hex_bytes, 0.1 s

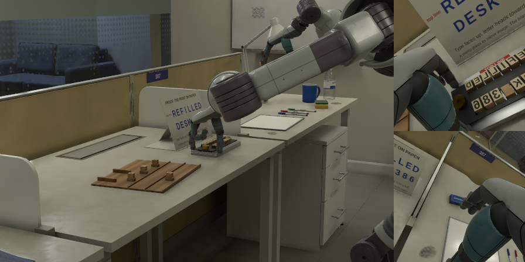R 332 267 2579, 0 100 0, -81 0 59, 119, tips 21 -14 152, 30 130 154, 6 130 155. L 27 523 2228, -2 100 0, 90 2 -44, 59, tips 23 -1 153, 21 -106 154, 9 -54 88. Base. Camera 555, 0 20 98, 100 0 0

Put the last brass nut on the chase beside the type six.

8008008008008008000008008008008008008008008008008008027C37F98097D1A918047F38028008118008007FE7F1800800800
